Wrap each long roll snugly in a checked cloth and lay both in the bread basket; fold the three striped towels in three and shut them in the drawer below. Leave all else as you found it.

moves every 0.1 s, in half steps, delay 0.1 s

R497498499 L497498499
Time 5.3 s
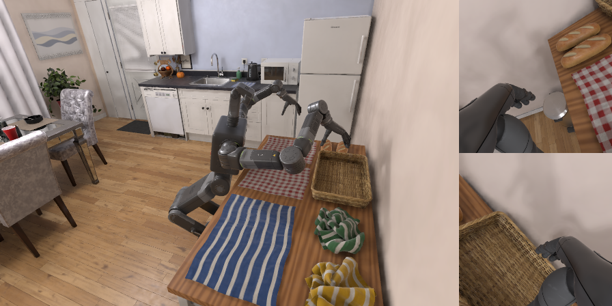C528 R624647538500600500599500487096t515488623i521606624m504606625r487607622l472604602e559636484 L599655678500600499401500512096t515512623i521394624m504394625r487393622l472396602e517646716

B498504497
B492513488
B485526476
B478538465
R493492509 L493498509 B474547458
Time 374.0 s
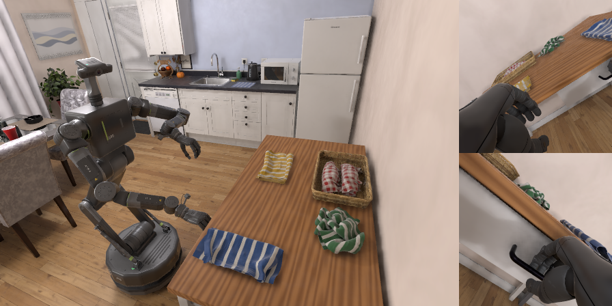C528 R461724475546587481580450468011t515540624i521566625m504566625r488567622l472562609e344669488 L435669564528594479413534536032t515476624i521430626m504430625r488429621l473428609e407643661

Rt501509496i499495498m500497499r500499500
Rt503521489i499487496m500494498r500497499
Rt505533480i499480493m500490496r500495499l500499500
Rt505530481i499479493m501489496r500494498
Rl500498499
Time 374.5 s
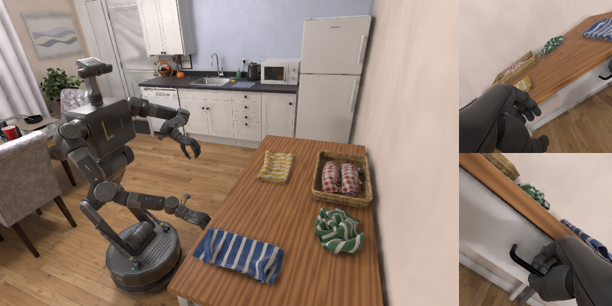C528 R461724475546587481581450468000t516549621i521563624m504563624r487566621l472563609e344669488 L436670564528594479413534536032t515476624i521430626m504430625r488429621l473428609e407643661

Rt504528482r501494498l500497499
R497494499t504529482i500481492r501495499
hold
R498496501
hold
hold
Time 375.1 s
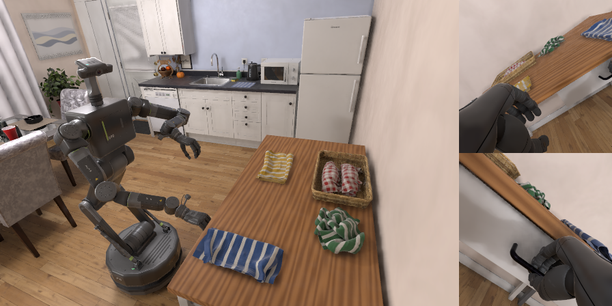C528 R461725475546587480581450468000t516549621i522561624m505561624r488565621l473562609e345669488 L435669564528594479413534536032t515476624i521430626m504430625r488429621l473428609e407643661

hold
R498496501
hold
Rr500495498l500497500
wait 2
R491496504
R482496508
R472496512
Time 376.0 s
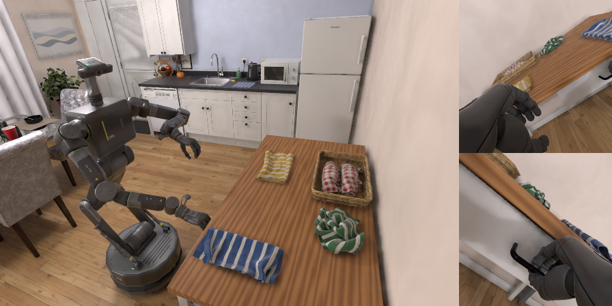C528 R461725475546587480581450469000t516550621i522562624m505561624r488565621l473563609e344669488 L436670564528594479413534536032t515476624i521430626m504430625r488429621l473428609e407643661

R463496516
R458496518t503527483i498480492
R456496519e462514482
R458496518
R459496515
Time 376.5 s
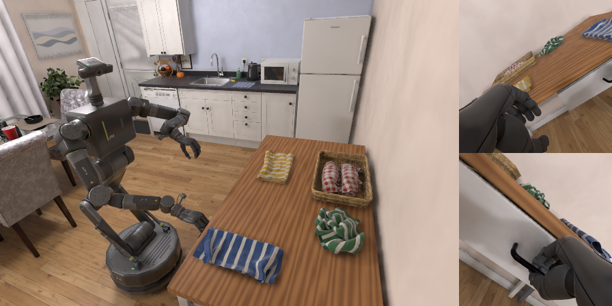C528 R453725478546587480581450469000t516550621i521562624m505561624r488565621l473563609e336672484 L436669564528594479413534536032t515476624i521430626m504430625r488429621l473428609e407643662

R459496515
R459496515
R461496515
R462496514
R468496512
